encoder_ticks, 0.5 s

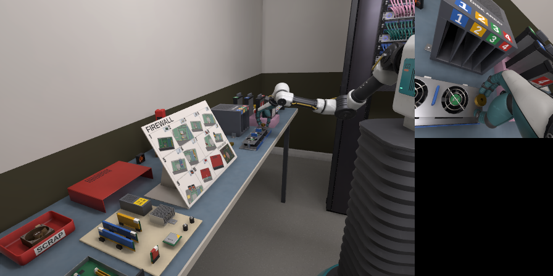R joints 14 42 91 17 -77 42, 480 -538 54, -1 -1 -100, 75 -66 0, 34, tips 15 23 124, 23 71 125, 7 71 125, -9 40 65, -22 40 59. Torso joints 395. Base. Camera 563 854 479, 17 -92 -34, -99 -16 -6
2207,2526,3085,2242,1177,2526,34,15,23,124,23,71,125,7,71,125,-9,40,65,-22,40,59,395,0,0,2048

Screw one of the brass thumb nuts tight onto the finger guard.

2195,2681,3012,2763,1332,1888,25,15,29,124,24,69,125,7,69,125,-10,40,66,-21,40,59,395,0,0,2048
